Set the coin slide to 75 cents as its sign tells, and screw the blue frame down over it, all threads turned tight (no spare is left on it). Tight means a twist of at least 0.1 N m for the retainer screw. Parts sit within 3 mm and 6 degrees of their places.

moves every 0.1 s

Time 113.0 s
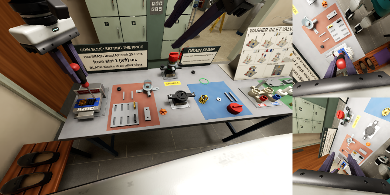C551 R518529330457580542533557425054e611514296 L438563324499600500483500401028e391510267 E487552

L502499500500441499500
L501500501500441499500
L501500501500441500500e503490497
L501500501500440501500
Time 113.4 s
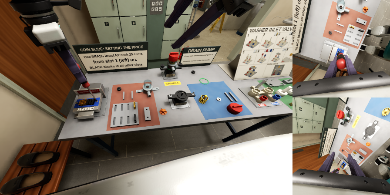C551 R518529331457580542533557425054e611514296 L439563324500600500566500425028e392506266 E487552

L501499501501440500500
L500500502501441500500
L499500502500441500500e504490497
L500500501500440500500
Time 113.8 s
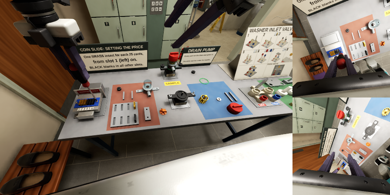C551 R518529330457580542533557425054e611513296 L439562325500600500600500504028e393502265 E487552

L500499501500440500500
L499500501500441500500
L498500501500441500500e504488496
L498500500500441500500
